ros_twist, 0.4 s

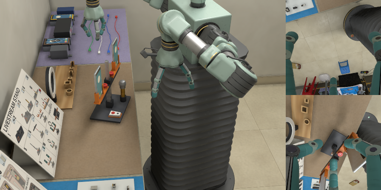R 428 -243 1127, 0 -1 -100, -85 52 0, 50, tips 0 -33 147, 29 17 147, -28 17 146. L 303 350 1189, 0 0 -100, 0 -100 0, 142, tips 0 82 147, 71 -41 147, -71 -41 147. Base. Camera 769 1388 1959, -27 -76 -59, -94 34 -1

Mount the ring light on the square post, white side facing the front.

right_twist: {linear: {x: 0.000, y: -0.001, z: 0.000}, angular: {x: 0.00, y: 0.00, z: 0.00}}
right_gripper: {position: 0.050}
right_thumb: {thumb_x: 0.000, thumb_y: 0.000, thumb_z: 0.000}
right_index: {index_x: 0.000, index_y: 0.000, index_z: 0.000}
right_middle: {middle_x: 0.000, middle_y: 0.000, middle_z: 0.000}
left_twist: {linear: {x: 0.000, y: -0.001, z: 0.000}, angular: {x: 0.00, y: 0.00, z: 0.00}}
left_gripper: {position: 0.142}
left_thumb: {thumb_x: 0.000, thumb_y: 0.000, thumb_z: 0.000}
left_index: {index_x: 0.000, index_y: 0.000, index_z: 0.000}
left_middle: {middle_x: 0.000, middle_y: 0.000, middle_z: 0.000}
cmd_vel: {linear: {x: 0.001, y: -0.004}, angular: {z: 0.130}}
